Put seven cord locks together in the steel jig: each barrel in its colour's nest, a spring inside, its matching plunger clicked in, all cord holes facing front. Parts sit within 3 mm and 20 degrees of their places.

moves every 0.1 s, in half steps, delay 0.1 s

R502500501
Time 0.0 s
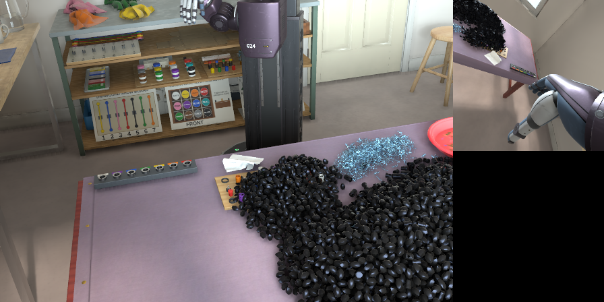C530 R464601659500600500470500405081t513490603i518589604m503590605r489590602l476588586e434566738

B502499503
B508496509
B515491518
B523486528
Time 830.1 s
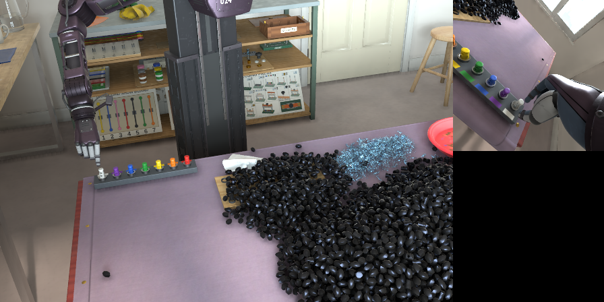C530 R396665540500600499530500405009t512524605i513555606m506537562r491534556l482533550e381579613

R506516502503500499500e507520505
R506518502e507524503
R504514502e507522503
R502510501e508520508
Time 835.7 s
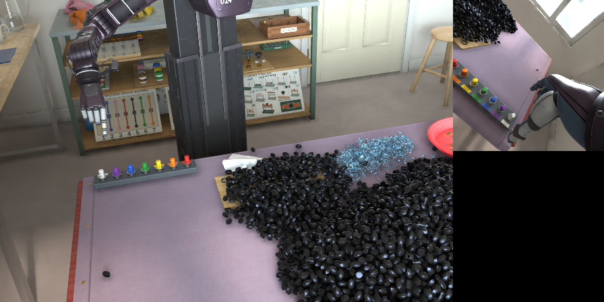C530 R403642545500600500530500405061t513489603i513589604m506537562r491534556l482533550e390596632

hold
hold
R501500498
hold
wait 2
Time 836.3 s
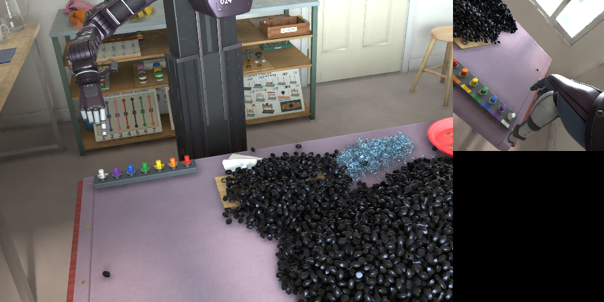C530 R403642545500600501530500405061t512489603i513589604m506537562r491534556l482533550e390595632

hold
hold
hold
hold
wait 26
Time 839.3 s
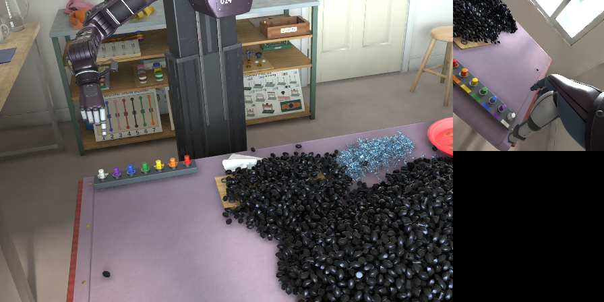C530 R403642545500600501530500405061t512489603i513589604m506537562r491534556l482533550e390595632

hold
hold
hold
hold
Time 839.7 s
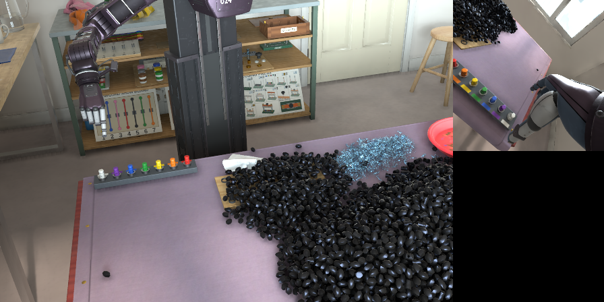C530 R403642545500600501530500405061t512489603i513589604m506537562r491534556l482533550e390595632

hold
hold
hold
hold
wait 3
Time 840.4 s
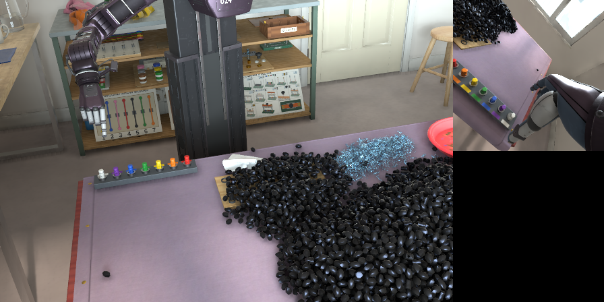C530 R403642545500600501530500405061t512489603i513589604m506537562r491534556l482533550e390595632

hold
hold
hold
hold
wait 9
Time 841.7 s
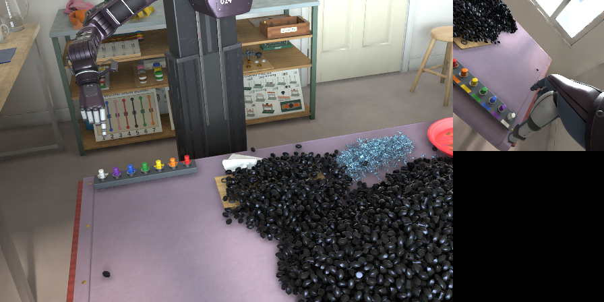C530 R403642545500600501530500405061t512489603i513589604m506537562r491534556l482533550e390595632

hold
hold
hold
hold
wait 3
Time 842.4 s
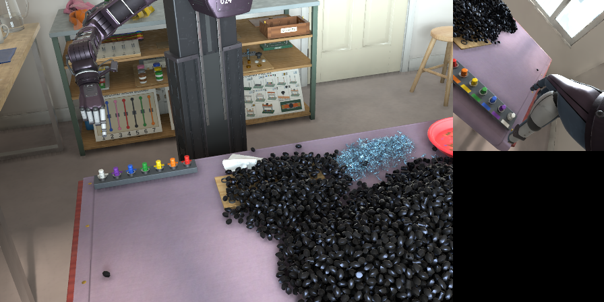C530 R403642545500600501530500405061t512489603i513589604m506537562r491534556l482533550e390595632

hold
hold
hold
hold
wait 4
